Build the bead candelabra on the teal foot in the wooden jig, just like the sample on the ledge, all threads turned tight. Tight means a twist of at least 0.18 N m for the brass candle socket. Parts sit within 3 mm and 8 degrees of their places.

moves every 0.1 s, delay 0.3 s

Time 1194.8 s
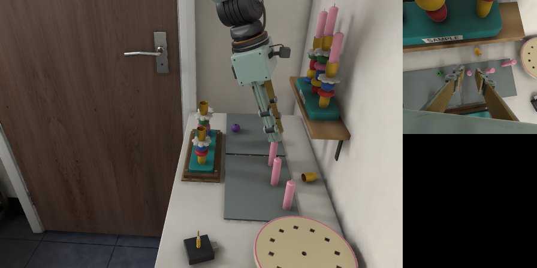C533 R549615436532594489467500406036e449456399

hold
hold
R500516500
R500530500
R501533500
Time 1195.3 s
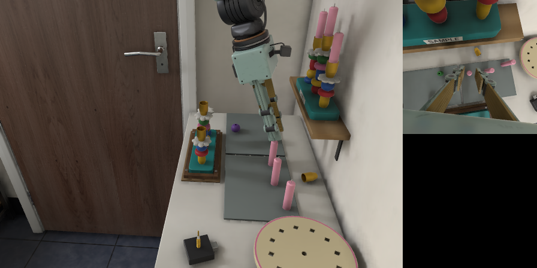C533 R549616436532594489467500406036e449456399

R500522500
R500510500
hold
hold
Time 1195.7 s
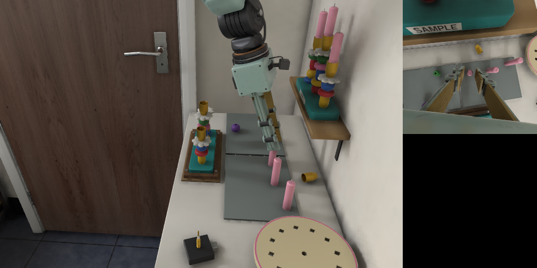C533 R549626436532594488466500406036e453463401

R499499500500500500478
hold
R500500500
hold
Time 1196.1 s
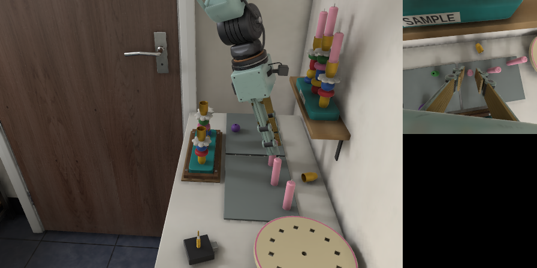C533 R549628436532594489467500406036e453464401

hold
hold
R500500500500500500493
R500500500500500500504
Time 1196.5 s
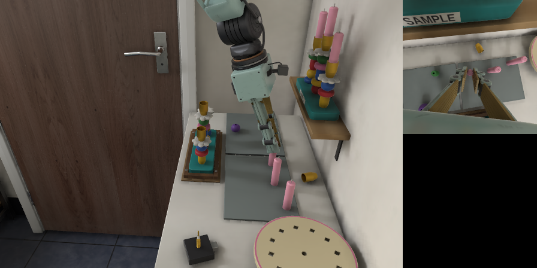C533 R549628436532594489467500406018e453464401

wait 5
R500491500
R500484500
R499490500
R500504500
R501512500
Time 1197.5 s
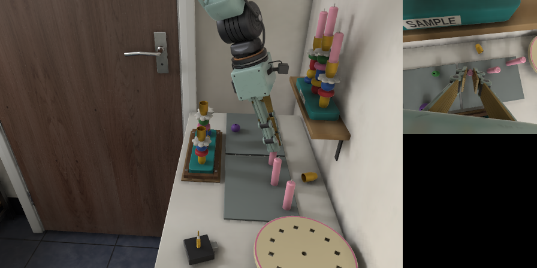C533 R549624436532594489467500406018e452462401

R500510500
R500506500
hold
hold
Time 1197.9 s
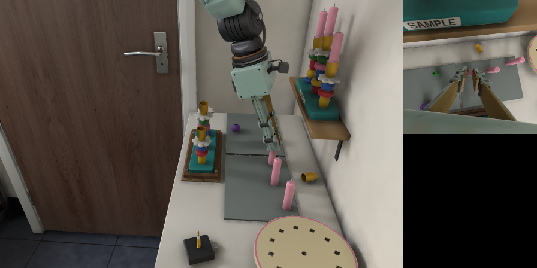C533 R549627436532594488466500406018e453463401

R500500500
R500501500500500500511
hold
R500500500
hold
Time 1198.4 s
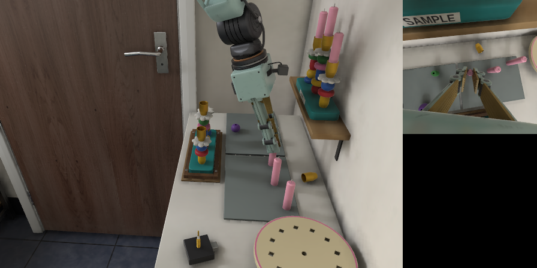C533 R549628436532594489467500406020e453464401

hold
hold
hold
hold
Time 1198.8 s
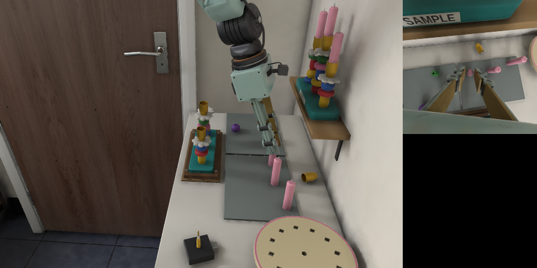C533 R549628436532594489467500406030e453464401

hold
hold
R500483500
R500468500500500500506
R499467500
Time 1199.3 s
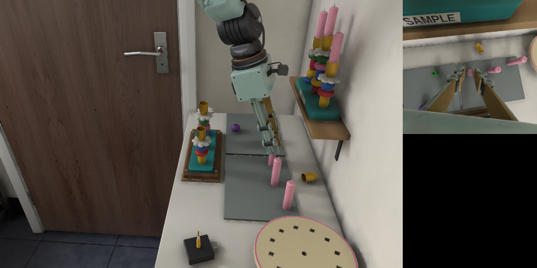C533 R549628436532594489467500406030e453464401

R500481500
R500493500
hold
hold
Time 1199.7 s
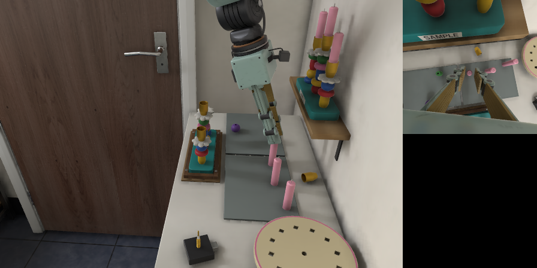C533 R549617436532594489467500406036e449457399

hold
hold
hold
R501515500
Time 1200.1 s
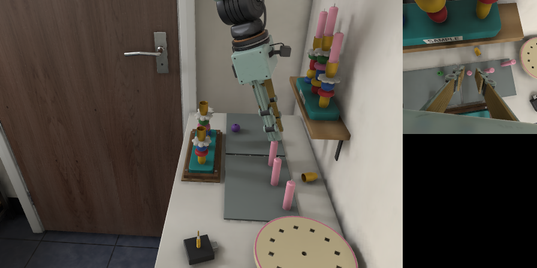C533 R549616436532594489467500406036e449456399

R501529500
R501533500
R500523500
R500510500
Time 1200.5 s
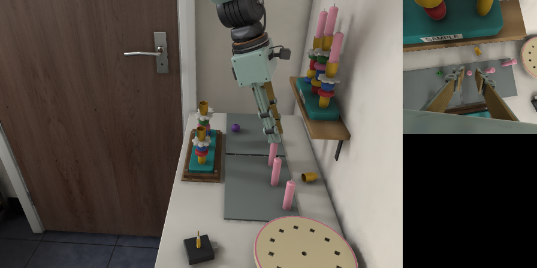C533 R550624436532594488467499406036e451460400

hold
hold
R500499500500500500478
hold
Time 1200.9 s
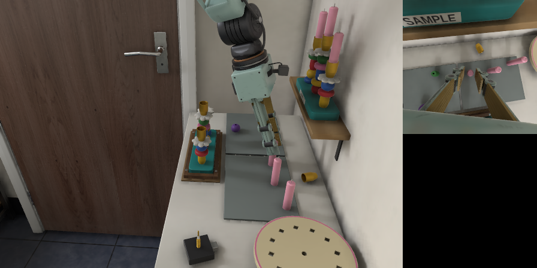C533 R550628436532594488467500406036e453464401

hold
hold
hold
hold
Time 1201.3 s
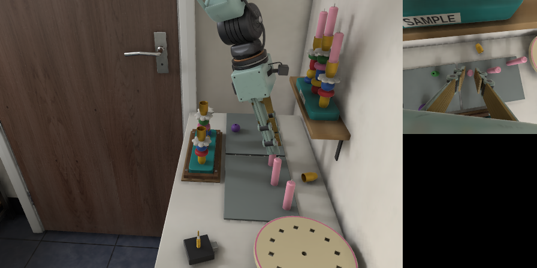C533 R550628436532594488467500406019e453464401

R500501500500500500493
R500501500500500500504
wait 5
R500491500
R500484500
R499490500
R501504500
R501512500
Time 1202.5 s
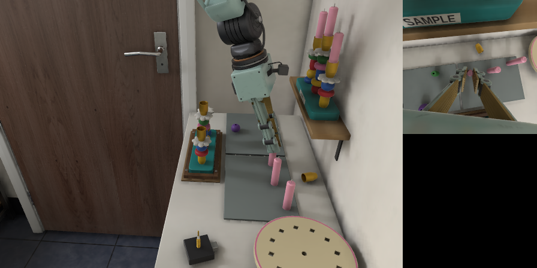C533 R550626436532594488467500406018e452462401

R500510500
R500506500
hold
hold
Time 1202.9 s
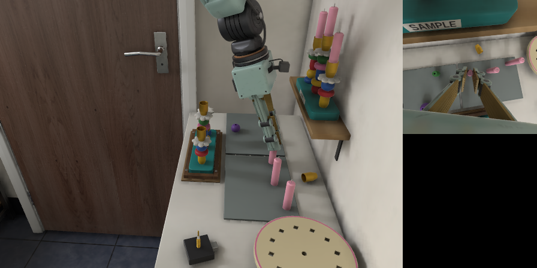C533 R550627436532594488466500406018e453464401

hold
R500500500500500500511
hold
hold
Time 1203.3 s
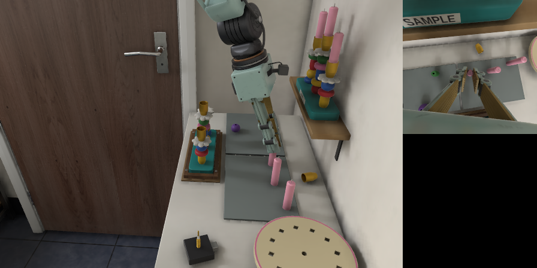C533 R550628436532594488467500406018e453464401

hold
hold
hold
R500483500
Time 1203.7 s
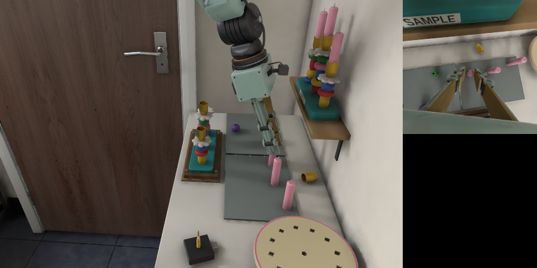C533 R550628436532594488467500406030e453464401

R500468500500500500506
R499467500
R500481500
R500494500
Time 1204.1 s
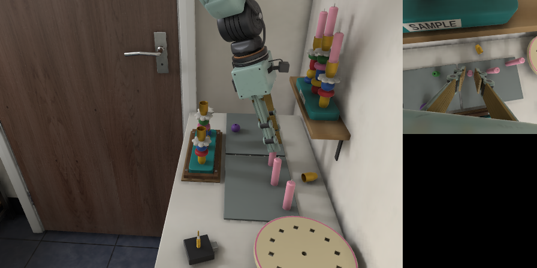C533 R549619436533594489467500406031e451460400

R500497500
hold
hold
hold
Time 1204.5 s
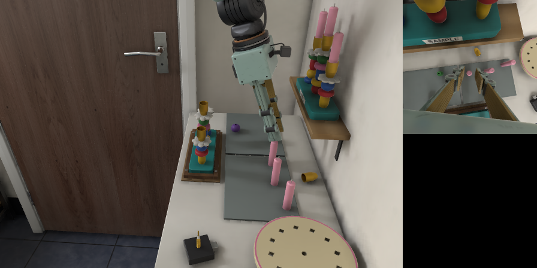C533 R549616436532594489467500406036e449456399

hold
R500515500
R500530500
R501533500
R499522500
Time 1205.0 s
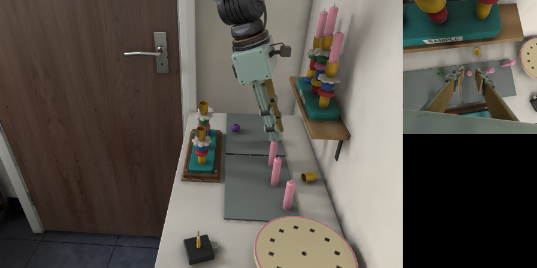C533 R549620436532594488467500406036e450458399

R499509501
hold
hold
R500500499500500500478
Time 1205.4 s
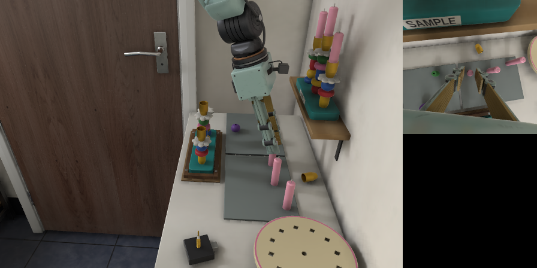C533 R549628436532594488467500406036e453464402

hold
hold
hold
hold
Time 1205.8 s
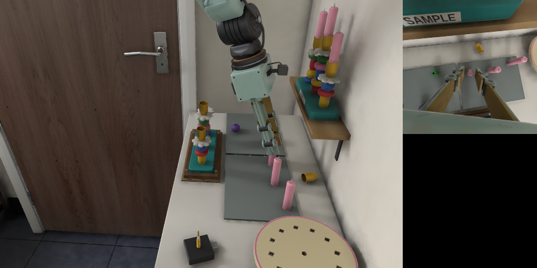C533 R549628436532594488467500406036e453464401

hold
hold
hold
hold
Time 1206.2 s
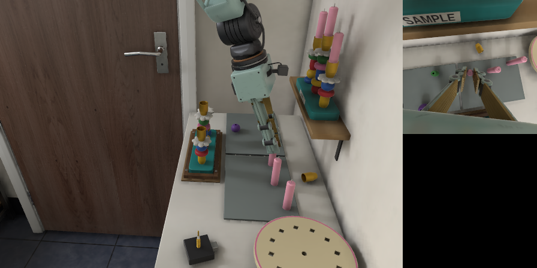C533 R549628436532594488467500406018e453464401

R500500500500500500493
R500500500500500500504
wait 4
R500491500
R500484500
R500490500
R501504501
R501512500500500500500
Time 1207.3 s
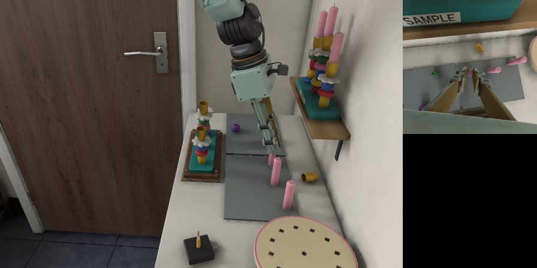C533 R549626436533594488467500406018e452462401

R500510500
R500506500
hold
hold
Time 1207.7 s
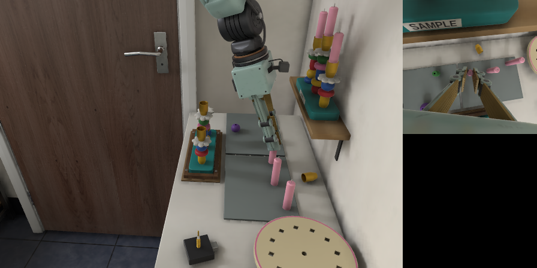C533 R549627436532594488467500406018e453464401

hold
R500501500500500500511
R500500500
hold
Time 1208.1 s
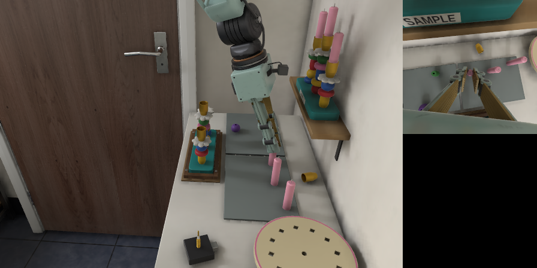C533 R549628436532594489467500406018e453464401

hold
hold
hold
hold
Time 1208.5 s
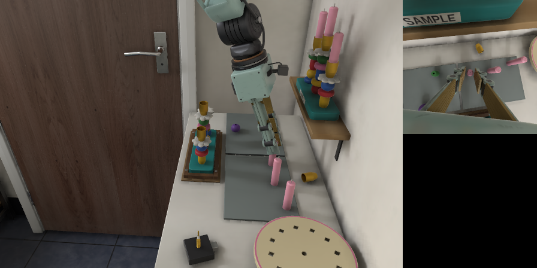C533 R549628436532594489467500406030e453464401

hold
hold
hold
R500483500
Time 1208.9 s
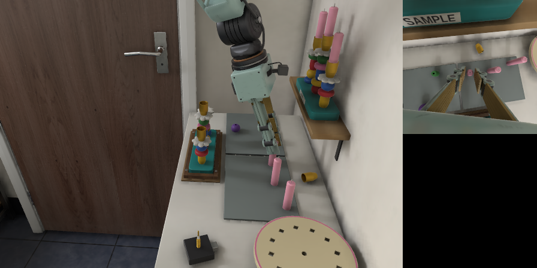C533 R549628436532594489467500406030e453464401

R500468500500500500506
R499467500
R500480500
R500493500
hold
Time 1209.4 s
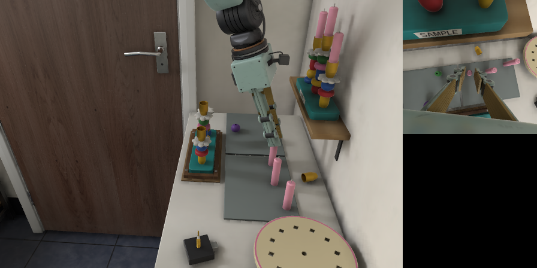C533 R549617436533594489467500406036e449457399

hold
R500500500
hold
hold
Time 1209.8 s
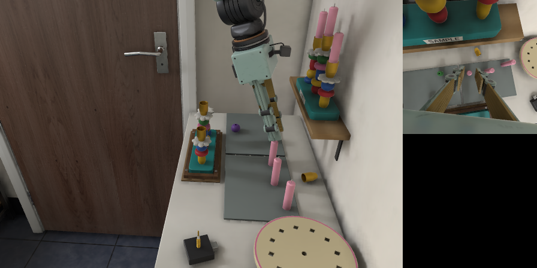C533 R549616436532594489467500406036e449457399

hold
R500516500
R501530500
R501533500
R500522500
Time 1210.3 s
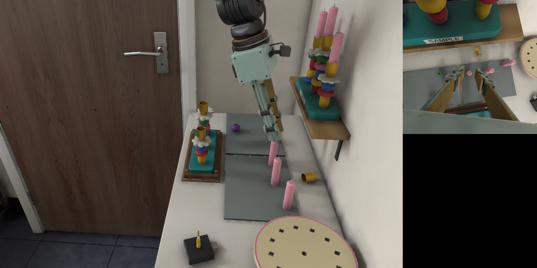C533 R549616436532594489467500406036e449458399

R500510500
hold
hold
R500499500500500500478
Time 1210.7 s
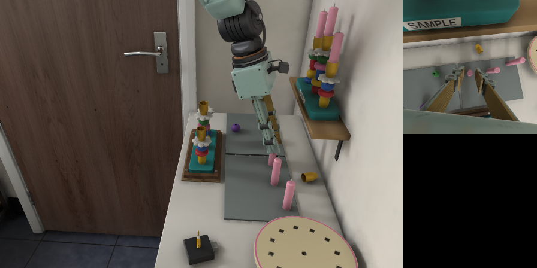C533 R550627436532594488467500406036e453464401

hold
hold
hold
hold
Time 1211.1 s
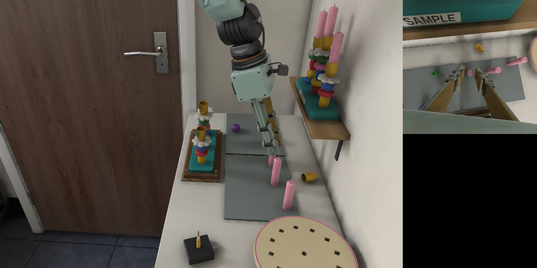C533 R550628436532594488467500406035e453464401

hold
R500500500500500500493
R500500500500500500504
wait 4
R499491500
R499484500
R500490500
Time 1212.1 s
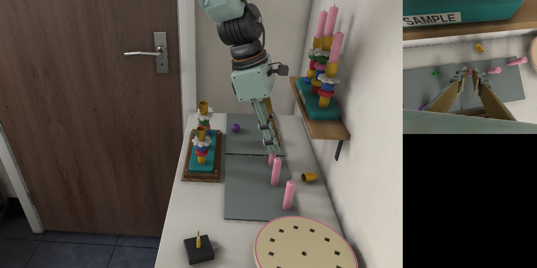C533 R550628436532594488467500406018e453464401

R501504500
R501512500
R500510500
hold
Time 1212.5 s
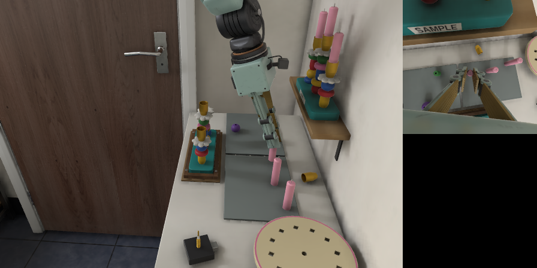C533 R549624436532594489467500406018e452462401

hold
hold
hold
R500501500500500500511
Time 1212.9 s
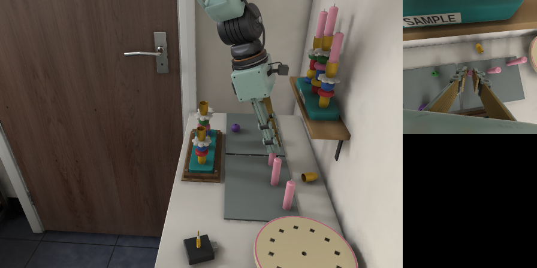C533 R550628436532594488467500406018e453464401

hold
hold
hold
hold
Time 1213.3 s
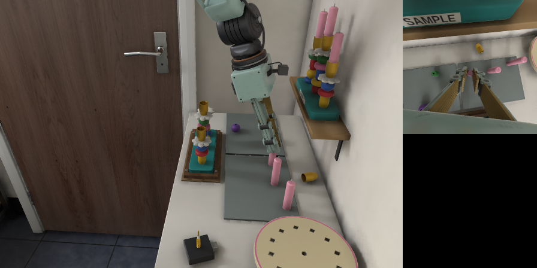C533 R550628436532594488467500406019e453464401

hold
hold
hold
hold
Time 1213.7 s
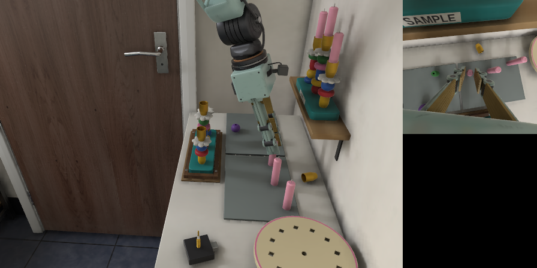C533 R550628436532594488467500406030e453464401

hold
R500483499
R500467499500500500506
R499466500
R500481501
R500494500500500501500
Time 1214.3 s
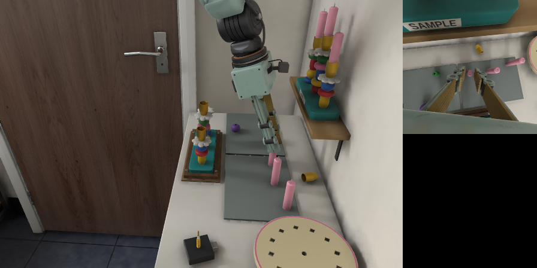C533 R549621436533594489467500406030e450459400

hold
hold
R500500500
hold
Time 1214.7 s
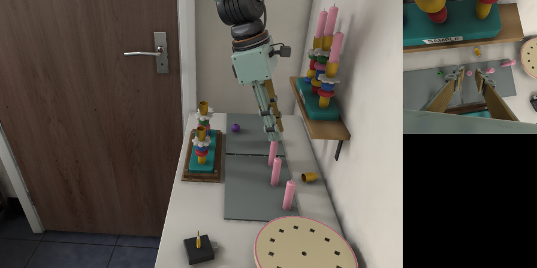C533 R549616436532594489467500406036e449456399

hold
hold
R500516500
R500530501
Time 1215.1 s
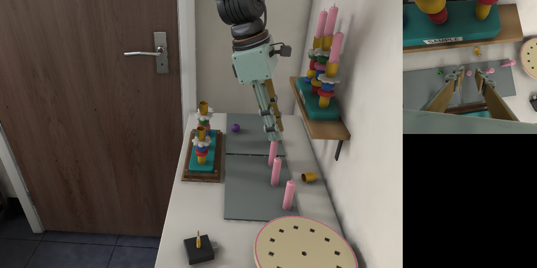C533 R549616436532594489467500406036e449456399

R501533501
R500522500
R500510500
hold
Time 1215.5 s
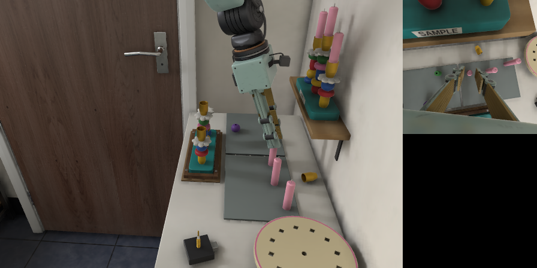C533 R549625436532594488467500406036e452462401

hold
R500500500500500500478
hold
hold
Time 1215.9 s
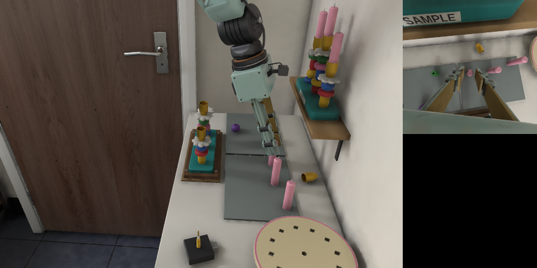C533 R549628436532594489467500406036e453464401

hold
hold
hold
R500500500500500500493
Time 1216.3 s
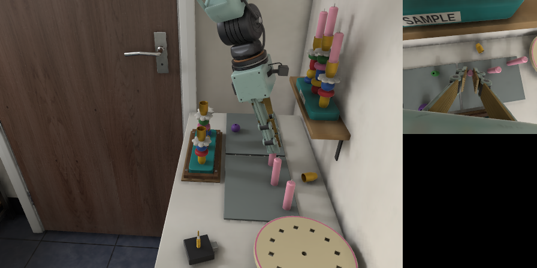C533 R549628436532594489467500406019e453464401

R500500500500500500504
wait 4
R500490500
R500484500
R499490500
R500505500
R501512500
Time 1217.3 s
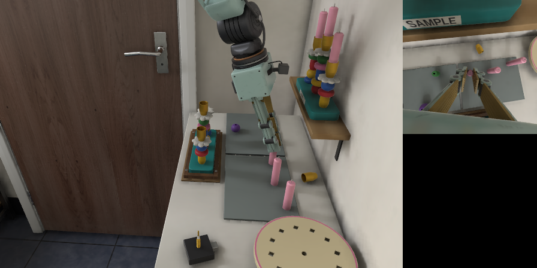C533 R549624436532594489467500406018e452462401

R500510500
R500506500
hold
hold
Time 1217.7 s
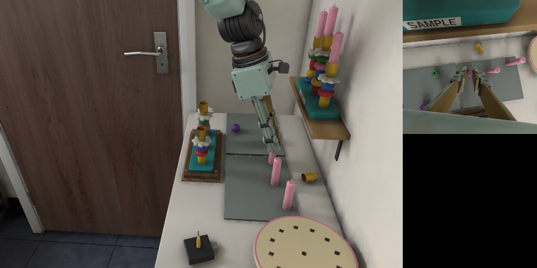C533 R549628436532594489467500406018e453464401

hold
R500501500500500500511
hold
R500500500
hold
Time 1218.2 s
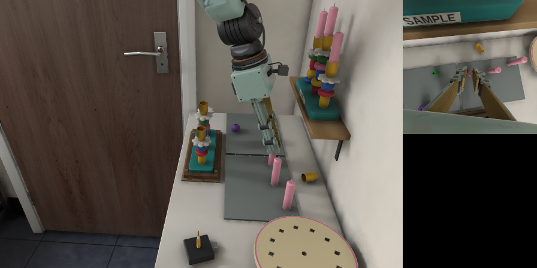C533 R549628436532594489467500406018e453464401

hold
hold
R500483500
R500468500500500500506
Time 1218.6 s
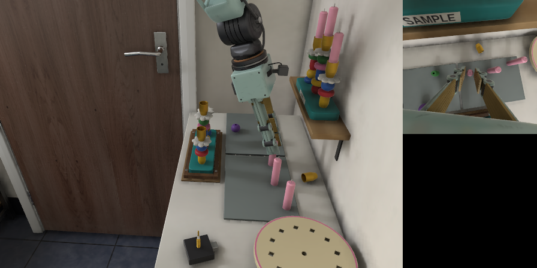C533 R549628436532594489467500406030e453464401

R499466499
R500480500
R500492500
hold
